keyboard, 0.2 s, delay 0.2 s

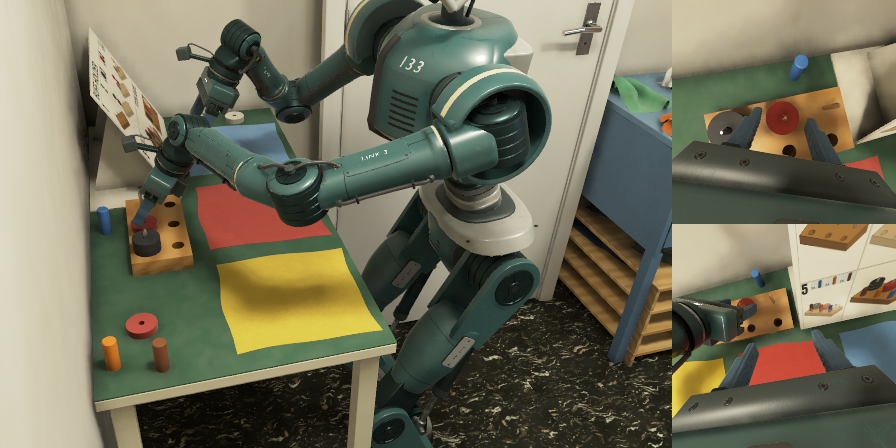R -265 618 1254, -47 87 -15, -30 0 95, 75. L -346 730 1123, -50 87 7, 13 -1 99, 60. Base. Camera 1583, 2 55 83, 100 -4 0

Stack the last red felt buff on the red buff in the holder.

L> d6 r19 s21 q1 z3
